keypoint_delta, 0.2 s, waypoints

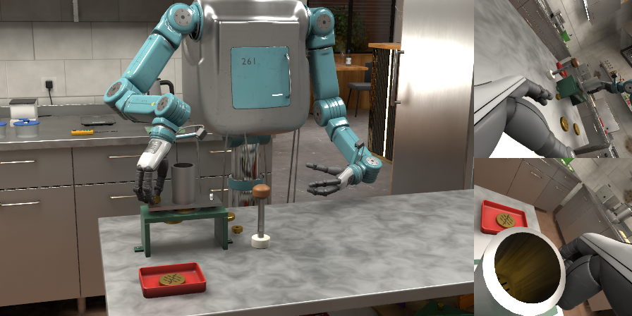R -197 425 1359, 0 100 0, -51 1 -86, 17, tips 9 30 123, 23 64 125, 4 61 124. L 222 459 1691, -99 -13 -1, 3 -31 95, 96, tips 15 12 123, 21 -106 124, 4 -106 125. Base. Camera 556, 0 23 97, 100 -1 0

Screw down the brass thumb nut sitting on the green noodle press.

R500499498492500490508500511t500499500i500501500m500501500 L500500500 B500500500
